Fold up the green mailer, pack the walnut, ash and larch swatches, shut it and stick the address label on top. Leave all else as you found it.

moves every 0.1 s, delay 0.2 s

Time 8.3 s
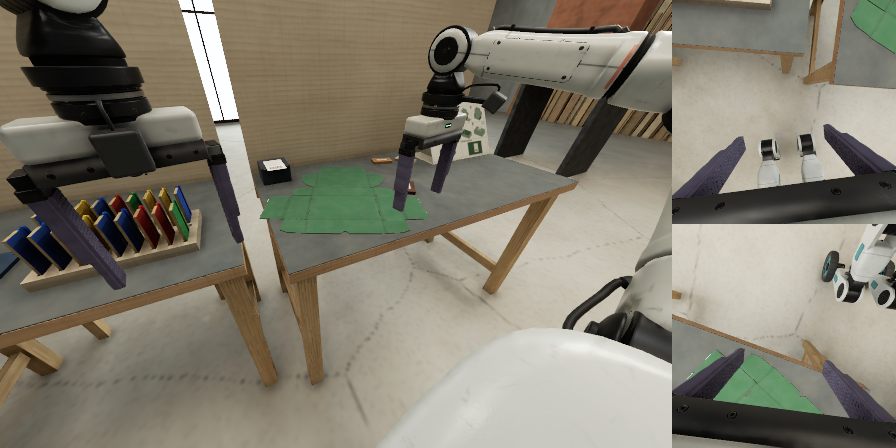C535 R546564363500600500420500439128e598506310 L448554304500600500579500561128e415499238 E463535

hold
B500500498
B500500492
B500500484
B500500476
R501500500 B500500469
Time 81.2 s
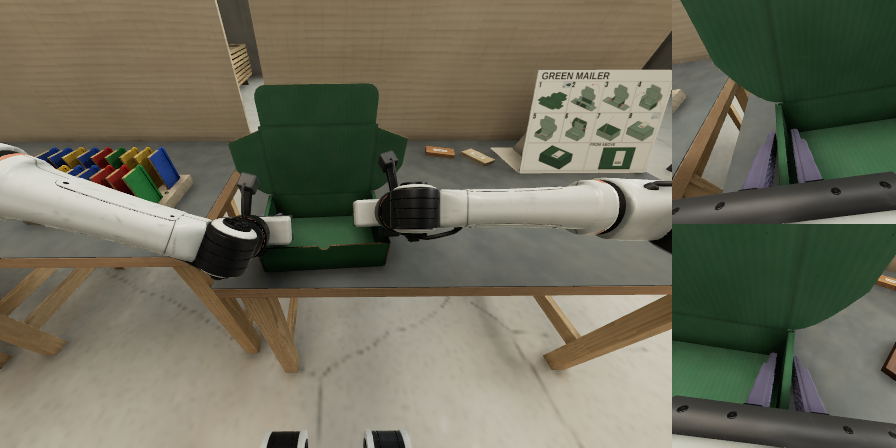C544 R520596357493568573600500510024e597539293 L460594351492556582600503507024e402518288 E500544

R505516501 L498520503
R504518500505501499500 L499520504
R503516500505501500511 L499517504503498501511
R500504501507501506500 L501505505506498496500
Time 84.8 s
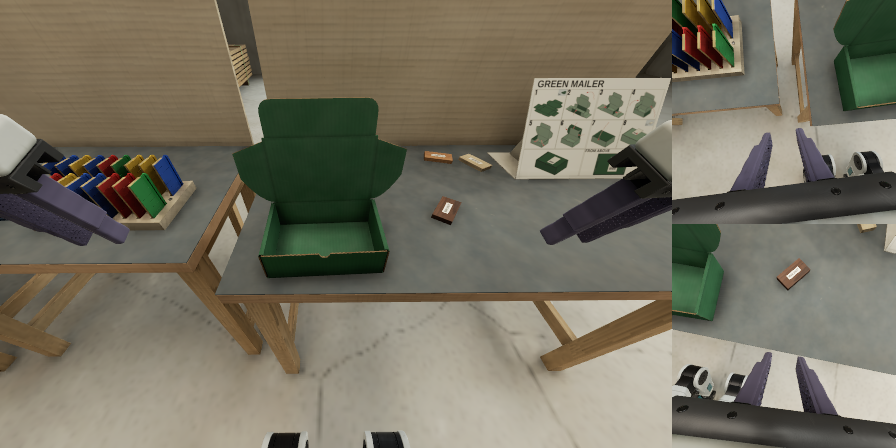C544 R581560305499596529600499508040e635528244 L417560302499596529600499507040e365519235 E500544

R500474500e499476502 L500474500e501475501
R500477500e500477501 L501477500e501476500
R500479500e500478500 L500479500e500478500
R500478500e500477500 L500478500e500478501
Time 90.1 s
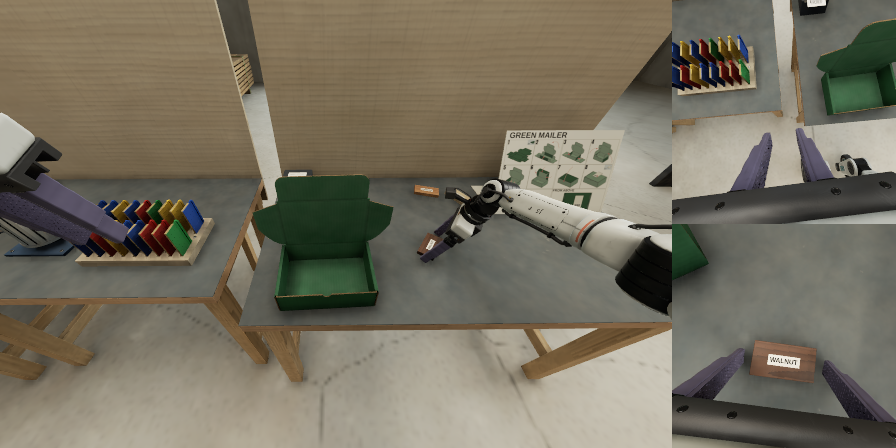C544 R577644371472594519557500582109e602558287 L416560302499596529600499507040e365520235 E500544

hold
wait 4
R500494500
R499486498
R496474488500504500500
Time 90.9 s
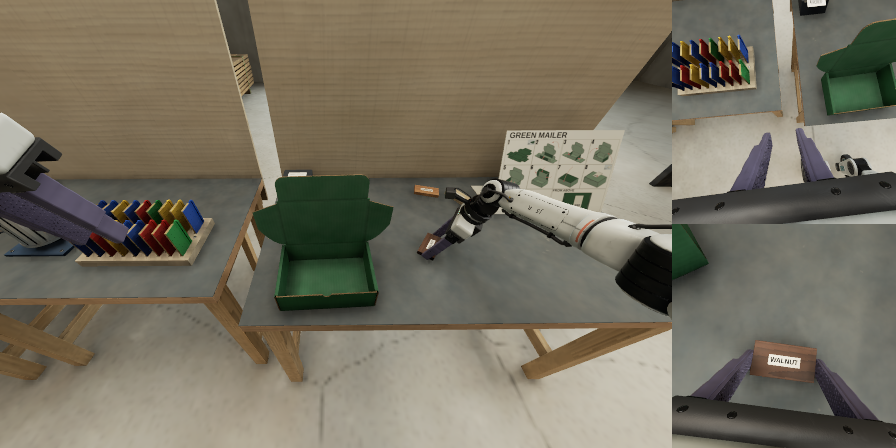C544 R577643371472594519557500582099e602557287 L416560302499596529600499507040e365520235 E500544

R492464476499508500500
R485461471498512501500
R477464472498515501500e521476484
R469469474498516501500
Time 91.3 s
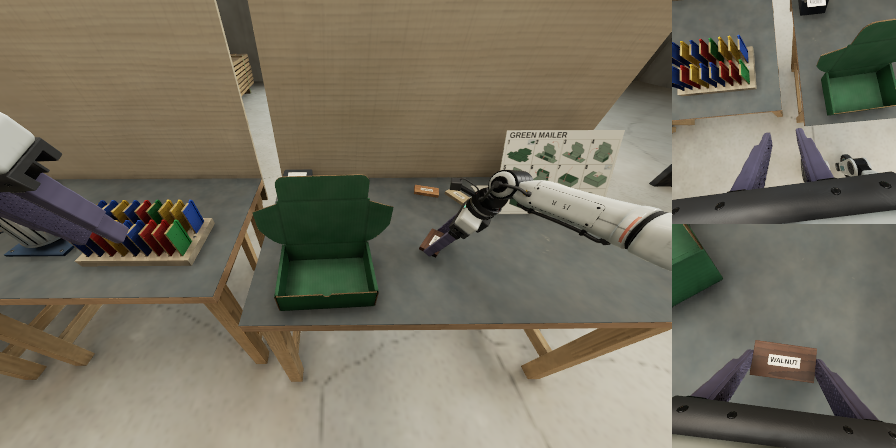C544 R573629363475594522566500575099e614549279 L416560303499596529600499507040e365520235 E500544

R463472477498516501500
R460477480498515500500
R458481482499515500500
R455485484499515500500
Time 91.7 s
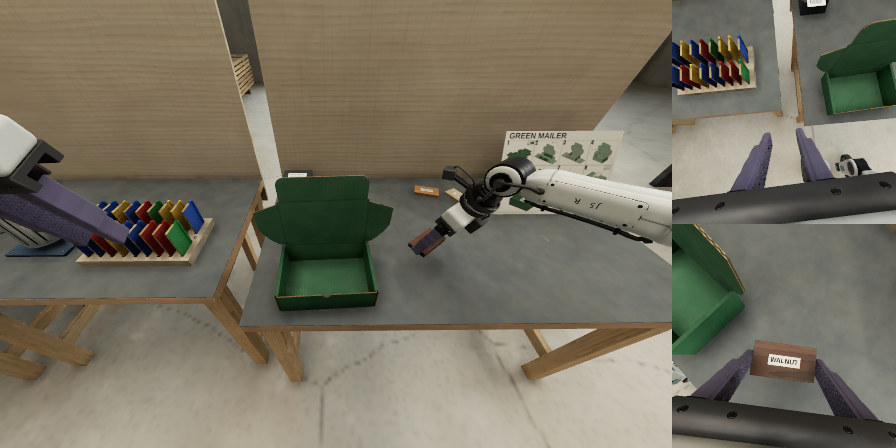C544 R559617353480595526582502558099e617542277 L416560302499596529600499507040e365521235 E500544

R454488486499516500500
R452491488500516500500e474492524
R450494489500516500500
R450496490501515500500
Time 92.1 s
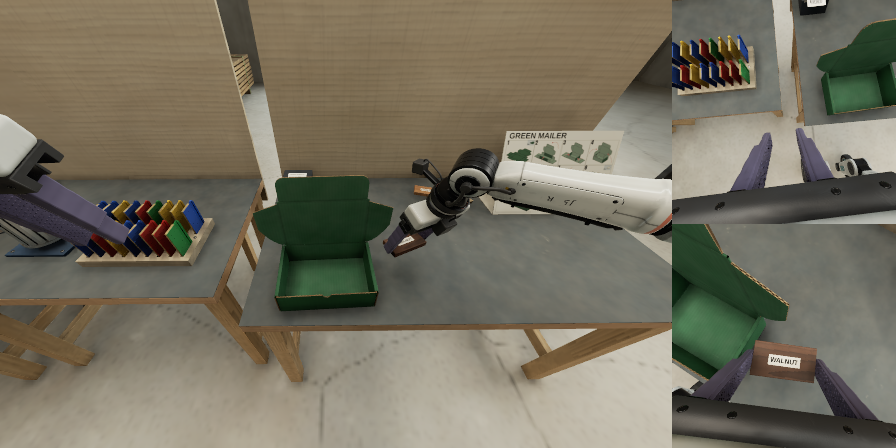C544 R539612346487595529593501537099e609539285 L416560302499596528600499507040e365521235 E500544

R451499492501515500500
R452502493501515500500
R452505493502514500500
R451509494502509500500
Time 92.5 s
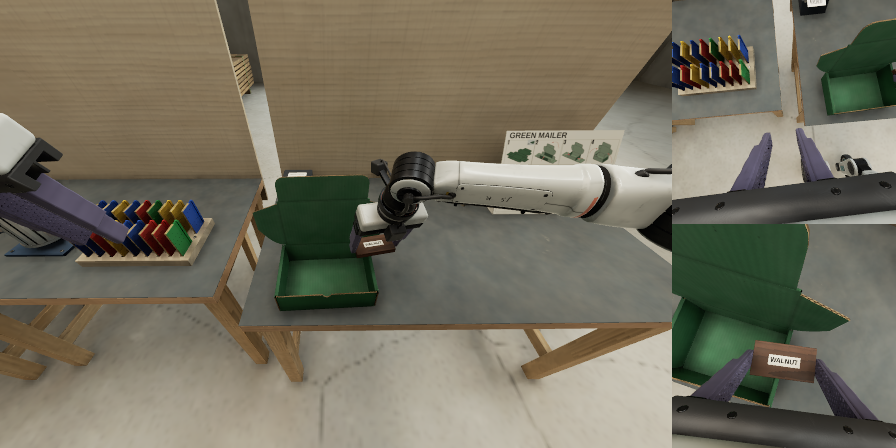C544 R517611342495595532599500515099e591539296 L416560302499596529600499507040e365520235 E500544

R452514495501504500500
R458523497e458512508
R467529498e466514504
R481520499
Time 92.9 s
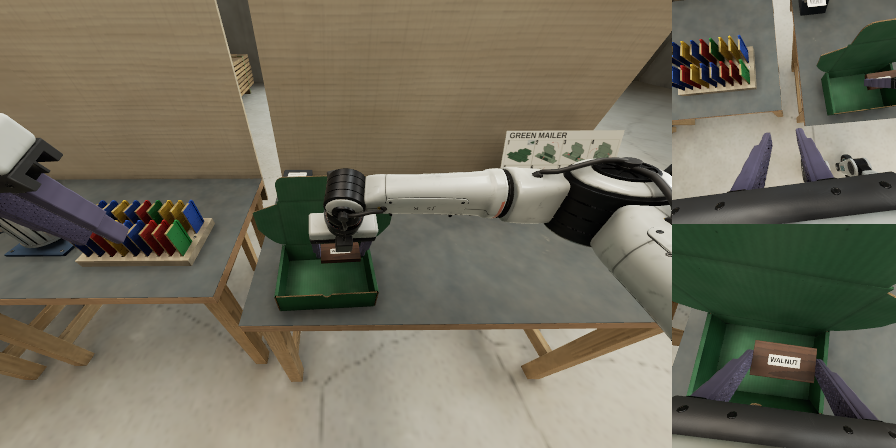C544 R497618340499594534600499506099e571543301 L416560302499596529600499507040e365521235 E500544

R494507500
hold
hold
R501517500
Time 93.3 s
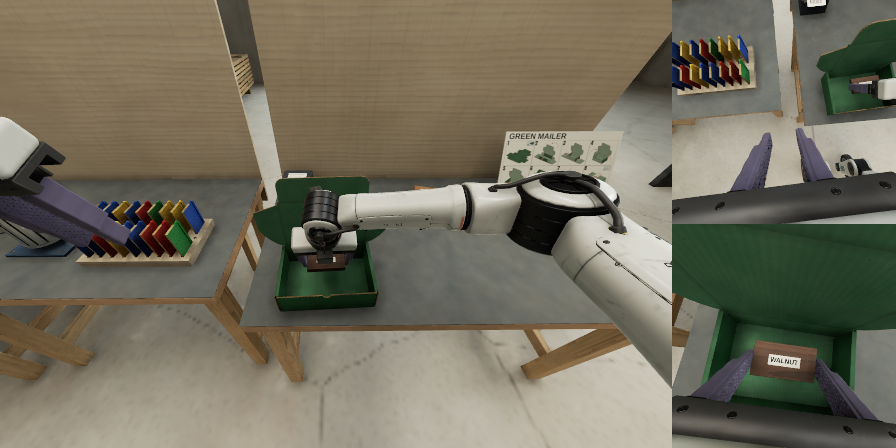C544 R492624340498594534600500507099e566546302 L416561302499596529600499507040e365521235 E500544

R501534499
R501541499
R500538500
R500528500
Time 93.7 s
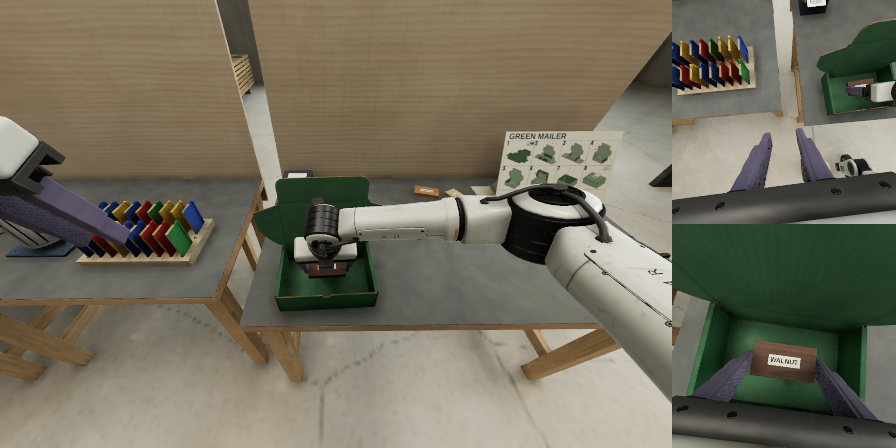C544 R492635339498594534600500507099e565552301 L416561302499596529600499507040e365521235 E500544

R500517500500500500519
R500508500
R500503500
hold
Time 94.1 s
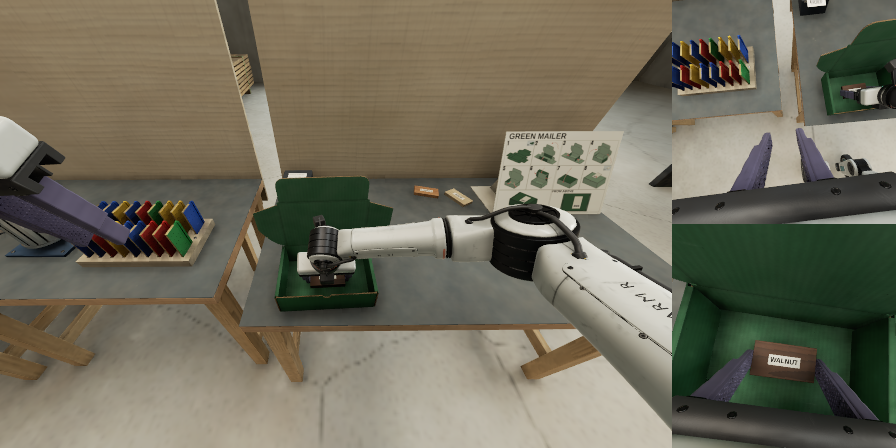C544 R492644340498594534600500507099e563557300 L416561302499596529600499507040e365521235 E500544

hold
hold
hold
hold
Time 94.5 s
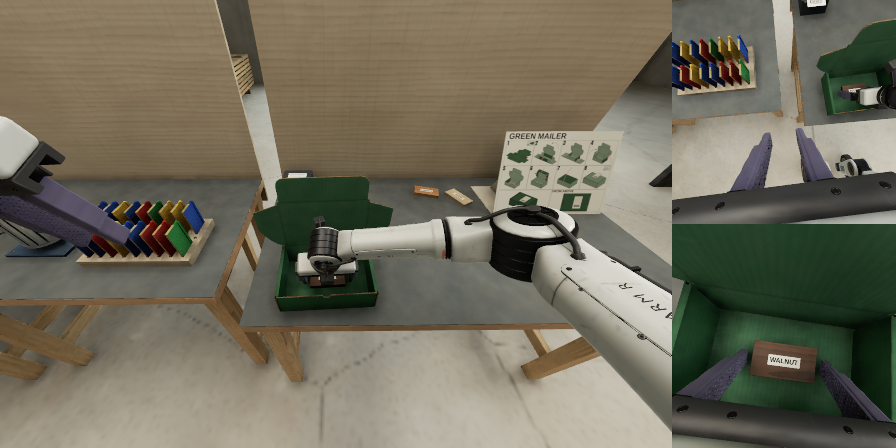C544 R492644340498594534600500507118e563558300 L416561302499596529600499507040e365521235 E500544

hold
R503479497
R507458494
R512450491e519471504
R516454489499501499500e520471502
R521456488e524473499
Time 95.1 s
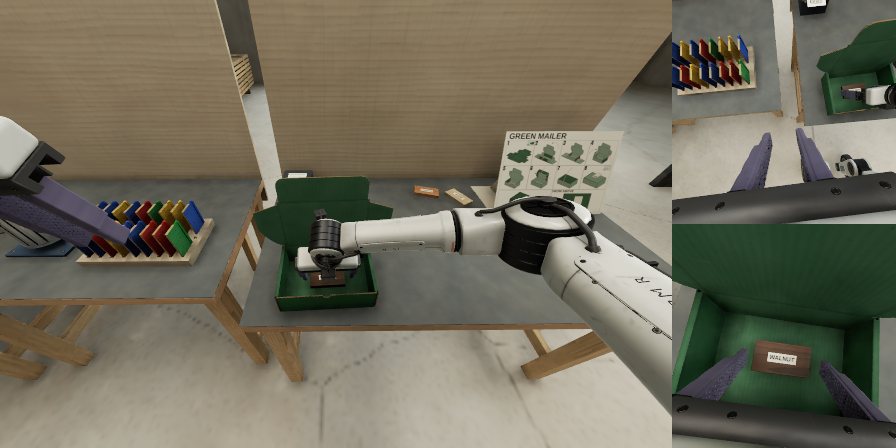C544 R494633338498594534600500507118e569550301 L416560302499596529600499507040e365521235 E500544

R525458487498500499460e529474496
R530462486498500500460
R533465485499500499460
R536467484499500499500
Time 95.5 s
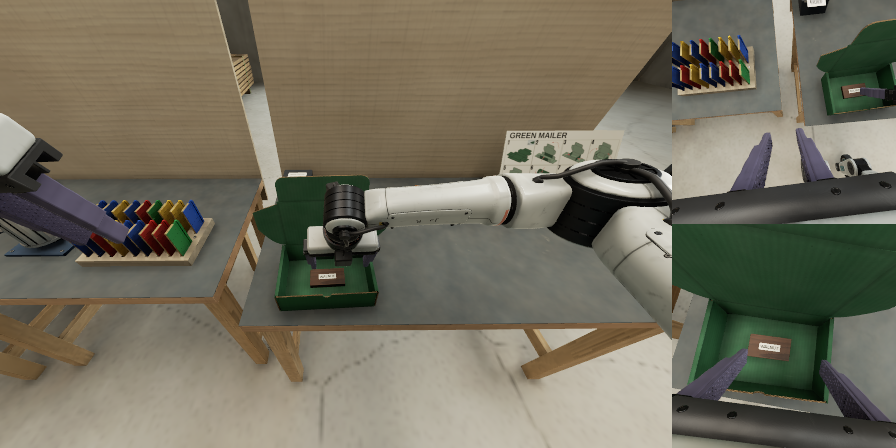C544 R504613332498594533600500507118e581538299 L416560303499596529600499507040e365521235 E500544

R537469483498501499460
R539472483498501499460
R540474484498500499473
R541475484
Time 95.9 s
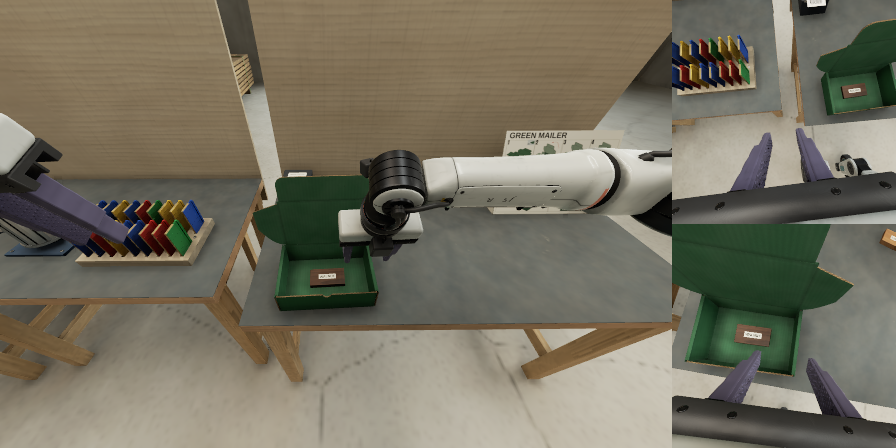C544 R520599326499595532600499506057e597531293 L416560302499596529600499507040e365521235 E500544

R542475484
R542476484
R542476484498501499500e535492465
R543476485e531492463
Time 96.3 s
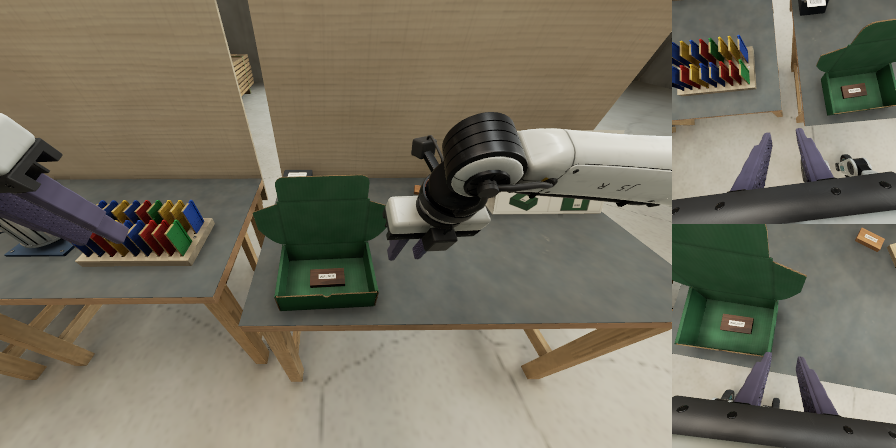C544 R537588319499595531600499506040e614528280 L416560302499596529600499507040e365521235 E500544

R542475485
R542475485
R542474486498500499500
R541473488
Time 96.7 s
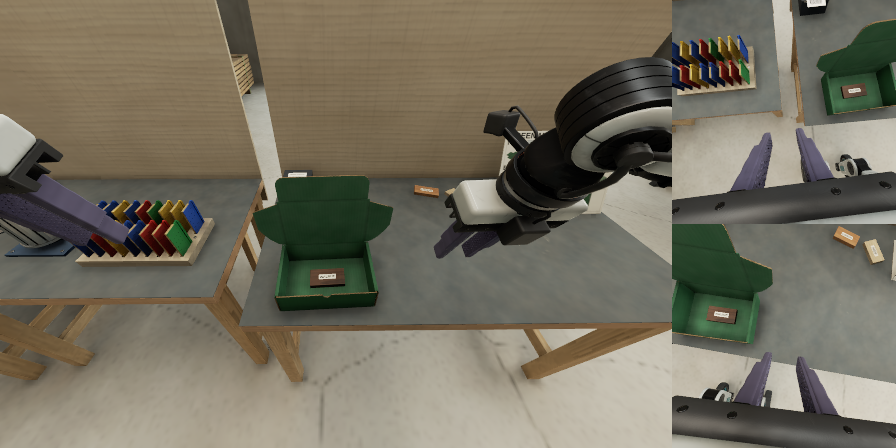C544 R556577312499595530600499506040e627526263 L416560302499596529600499507040e365521235 E500544

R539471489
R538469489
R535470490
R522481494
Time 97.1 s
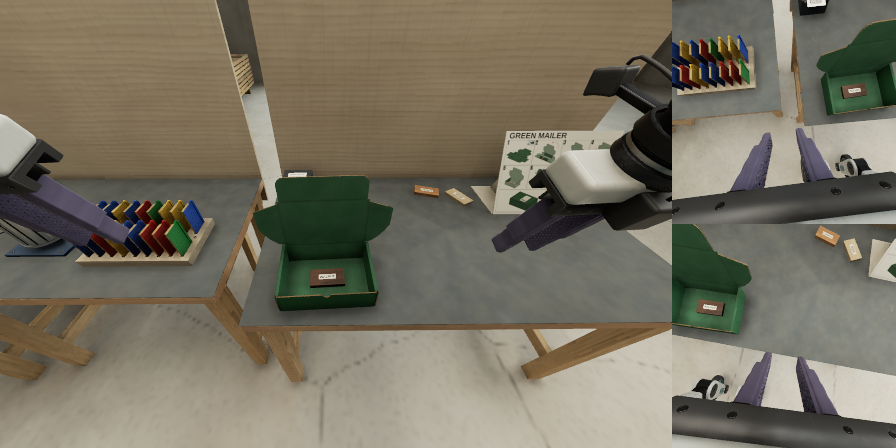C544 R573565307500596529600499506040e633528248 L416560302499596529600499507040e365521235 E500544

hold
hold
hold
R500500500500500500500
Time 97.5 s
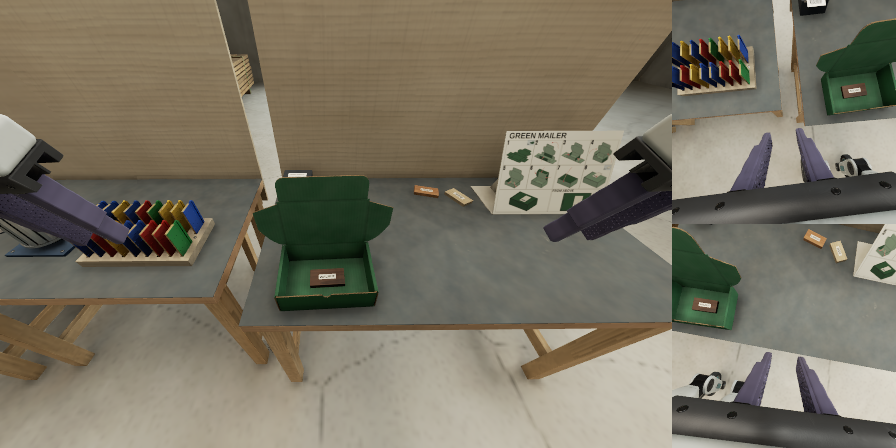C544 R581558305500596529600498506040e634528245 L416560302499596529600499507040e365521235 E500544

B500500503
B501500509
B503500516
B504500523
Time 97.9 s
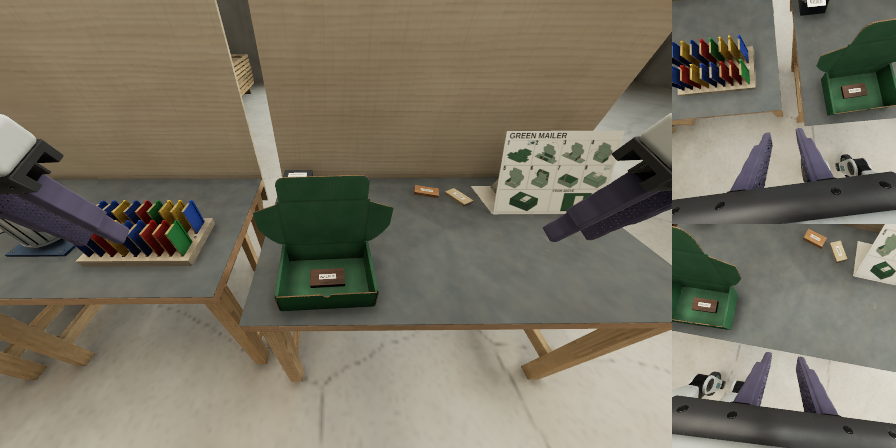C544 R581558305500596529600498506040e634528246 L416560302499596529600499507040e365521235 E500544

R500501501 L499500500 B505500529
B505500535
R499500501 B506500541
B507500547
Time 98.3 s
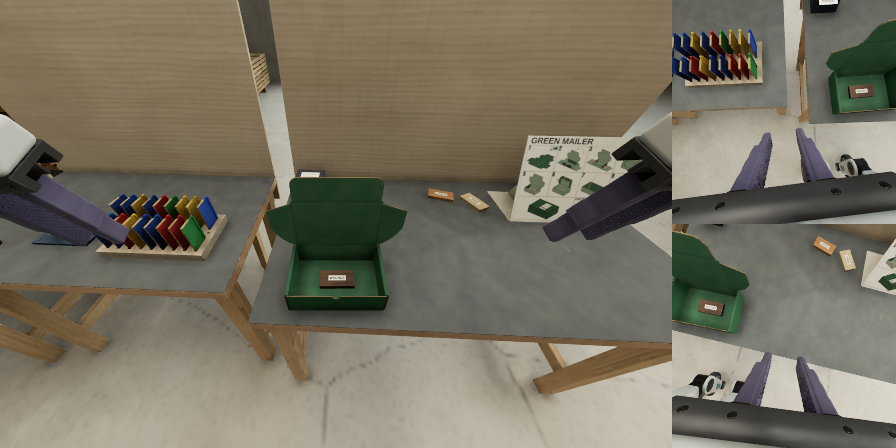C544 R581558305500596529600498506040e634528247 L416560302499596529600499507040e364521233 E500544

B509501553
L500500500499499500500 B509501558
B510501562
L499501499500500500500 B510500566
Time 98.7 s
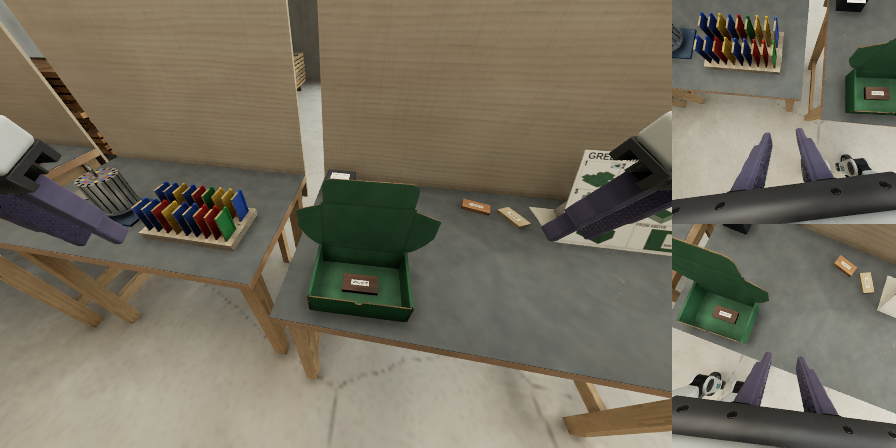C544 R581558305500596529600498506040e633528249 L416560302499596529600499507040e364521233 E500544

B511500571
L500500500 B512501574
R499500500 B512501577
B512501580
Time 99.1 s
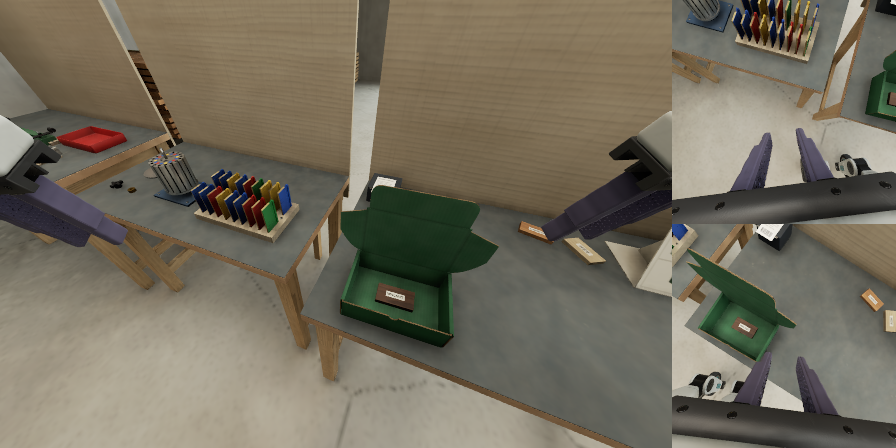C544 R581558305500596529600498506040e633528250 L416560302499596528600499508040e364521232 E500544

B513501582
B513501583
B513501584
B513501584
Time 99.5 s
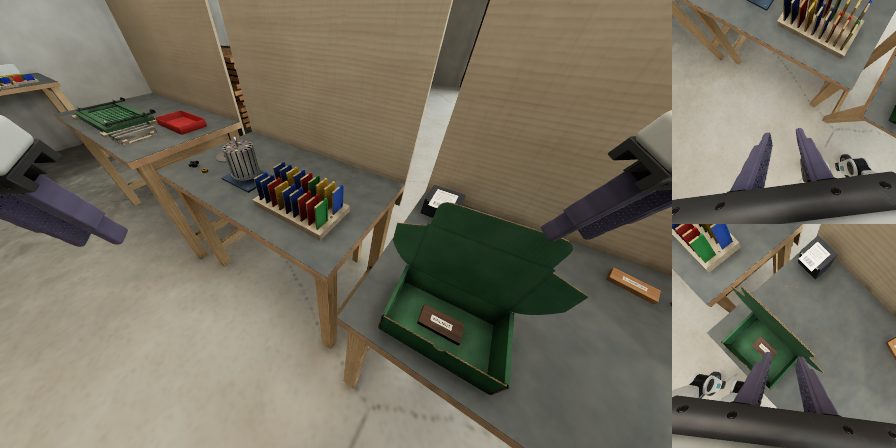C544 R581558305500596529600498506040e633528251 L416560302499596528600499508040e364521231 E500544

B514501584
B513501584
B513501583
B513501581
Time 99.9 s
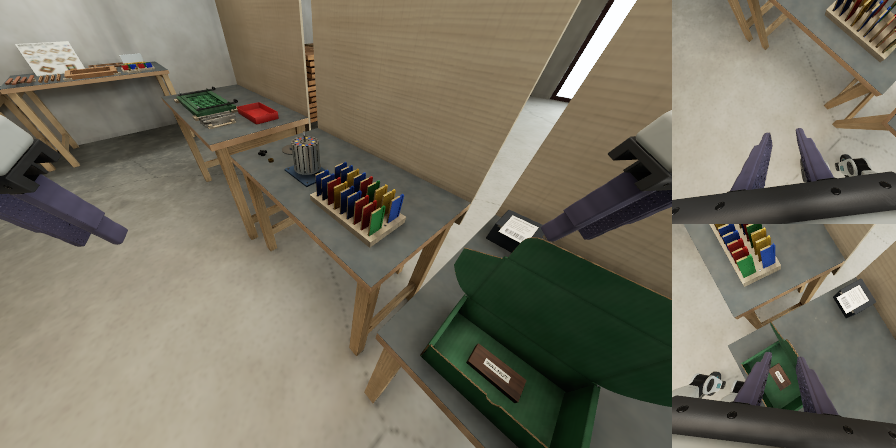C544 R581559305500596529600498506040e633528251 L416560302499596528600499507040e364521231 E500544

B512501578
L500500500 B512501575
B511501572
B511500569
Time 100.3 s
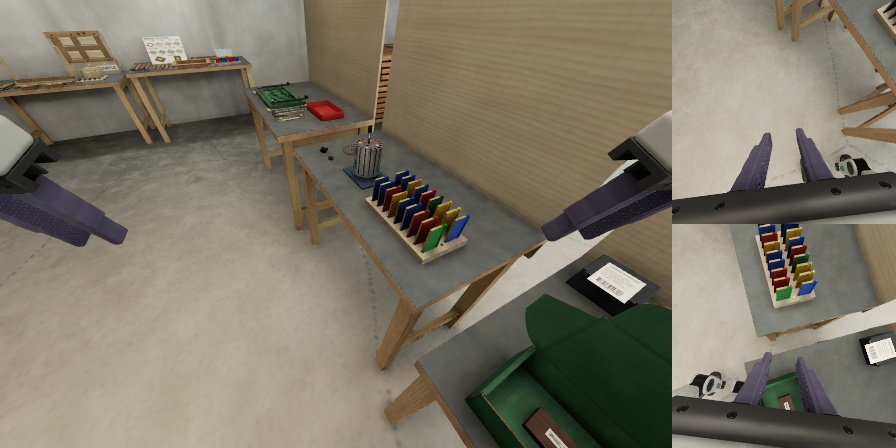C544 R581559305500596528600498506040e633528250 L416560302499596528600499507040e364521232 E500544

B510500565
B509501561
B509501556
B508500550
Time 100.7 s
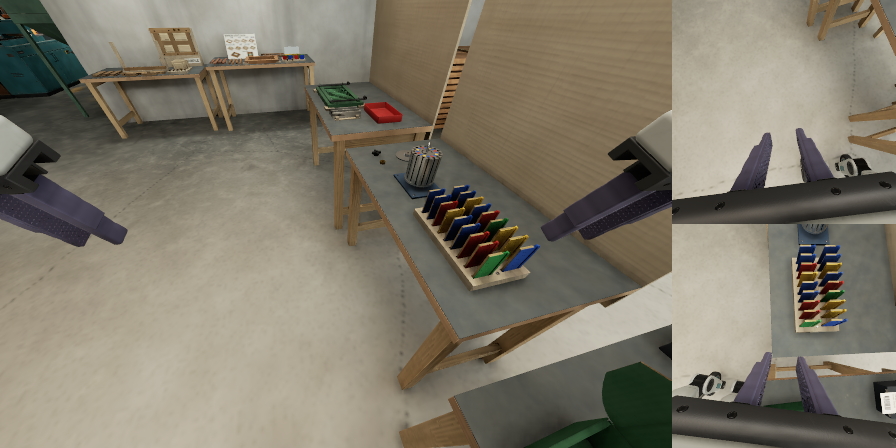C544 R581559305500596529600498506040e633528249 L416560302499596528600499507040e364521232 E500544

R501500500 B507500544
L501500500 B506500539
B505500533
L500500501 B504500527
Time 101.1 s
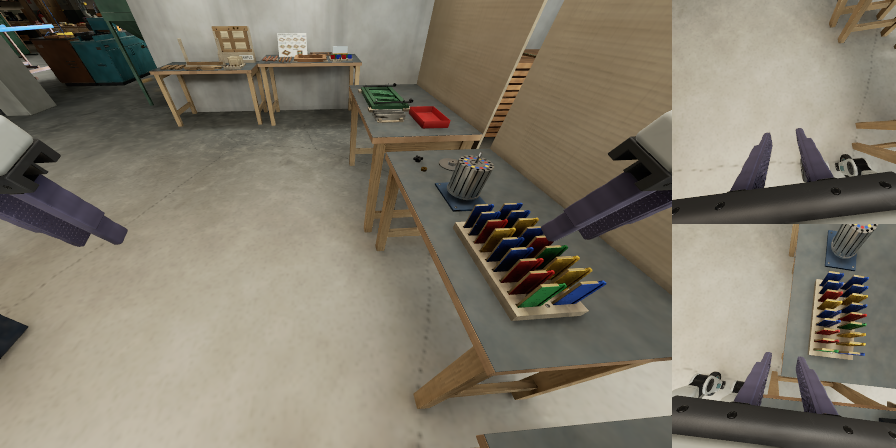C544 R581559305500596529600498506040e634528248 L416560302499596528600499507040e364521233 E500544

B503500520
R501500499 L501500500 B502500513
L501500500 B501500506
B498500501
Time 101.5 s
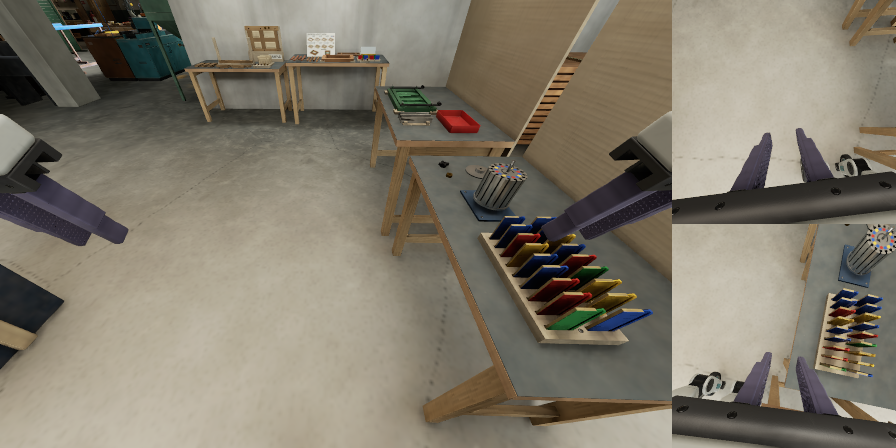C544 R581558305500596529600498506040e634528246 L416560302499596528600499508040e365521235 E500544

B491500497
B483500494
B473501491
B465501488
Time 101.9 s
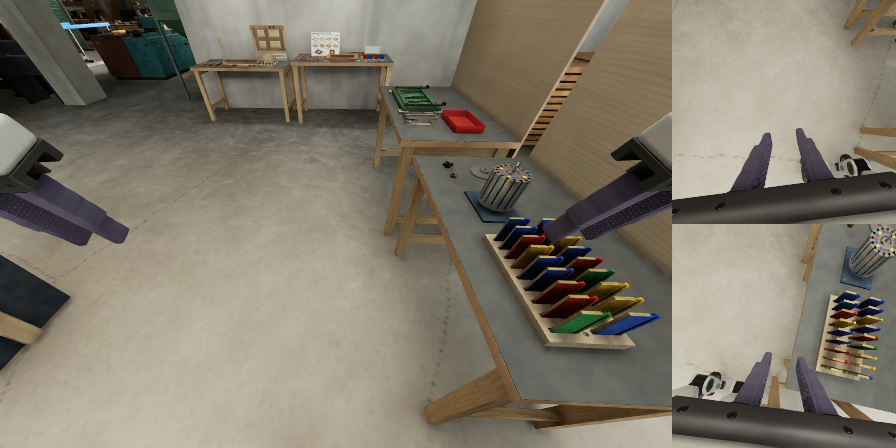C544 R581559305500596528600498506040e635528243 L416560302499596528600499508040e365520234 E500544

B457501485
B451500483
B445501481
B440501479
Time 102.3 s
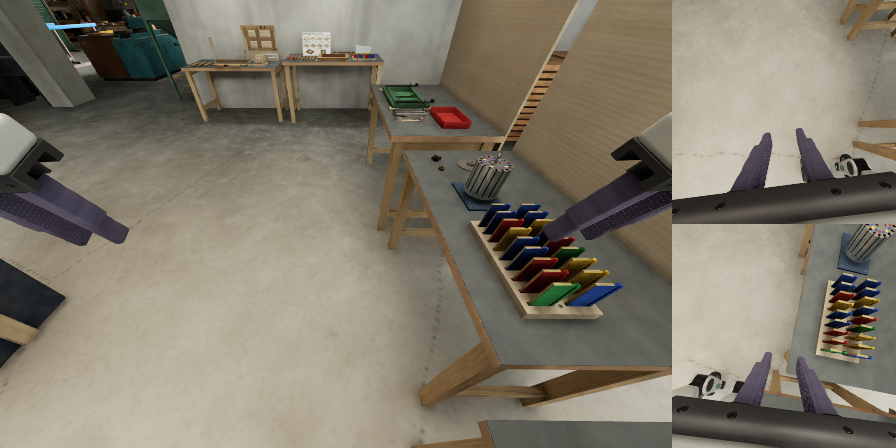C544 R581558305500596529600498506040e635528241 L416560302499596528600499508040e365520233 E500544

R500499499 B435501477
B432501476
B431502476
L500500500 B431502476
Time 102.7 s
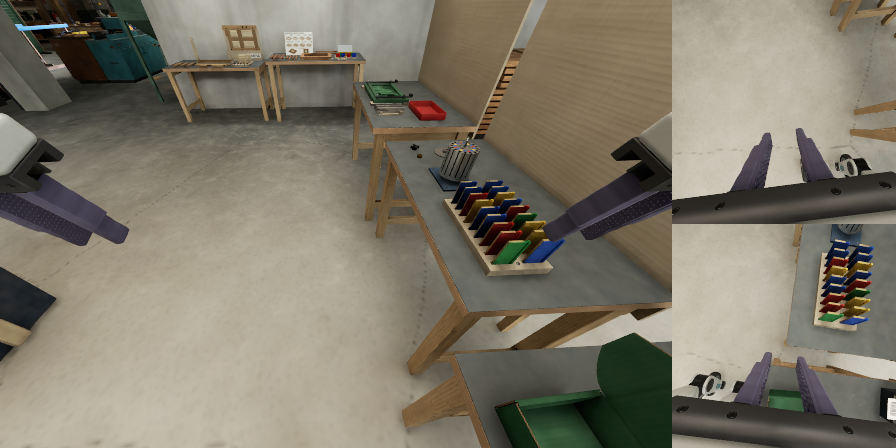C544 R581558305500596529600498506040e635528240 L416560302499596528600499508040e365520233 E500544

B431502476
B432501476
B435501477
B439501479
